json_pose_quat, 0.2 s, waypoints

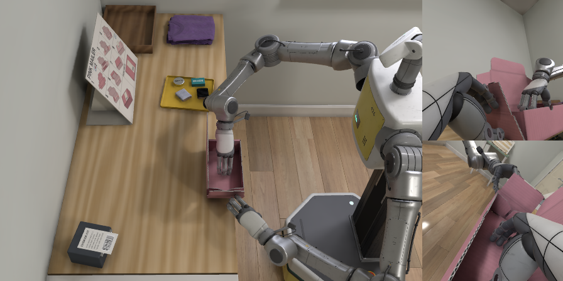R 586 -39 798, 1 1 -100, 6 100 1, 75, tips 11 5 134, 25 96 135, 7 97 135, -12 96 132. L 551 174 838, 32 -84 -45, -66 15 -74, 35, tips 14 -25 134, 25 -76 136, 6 -76 135, -11 -77 131. Base. Camera 727 1115 2292, -4 -65 -76, -100 3 3
{"right": {"position": [0.586, -0.039, 0.798], "rotation": [0.004, 0.030, 1.000, 0.005], "gripper": 0.075, "thumb": [0.011, 0.005, 0.134], "index": [0.025, 0.096, 0.135], "middle": [0.007, 0.097, 0.135], "ring": [-0.012, 0.096, 0.132]}, "left": {"position": [0.551, 0.174, 0.838], "rotation": [0.062, 0.394, -0.754, 0.522], "gripper": 0.035, "thumb": [0.014, -0.025, 0.134], "index": [0.025, -0.076, 0.136], "middle": [0.006, -0.076, 0.135], "ring": [-0.011, -0.077, 0.131]}, "base": [0.000, 0.000, 0.000]}

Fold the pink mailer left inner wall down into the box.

{"right": {"position": [0.585, -0.040, 0.788], "rotation": [0.000, 0.029, 1.000, 0.004], "gripper": 0.072, "thumb": [0.012, 0.010, 0.134], "index": [0.025, 0.097, 0.136], "middle": [0.006, 0.099, 0.136]}, "left": {"position": [0.561, 0.165, 0.845], "rotation": [0.017, 0.306, -0.825, 0.475], "gripper": 0.036, "thumb": [0.015, -0.025, 0.134], "index": [0.025, -0.077, 0.136], "ring": [-0.012, -0.077, 0.131]}}
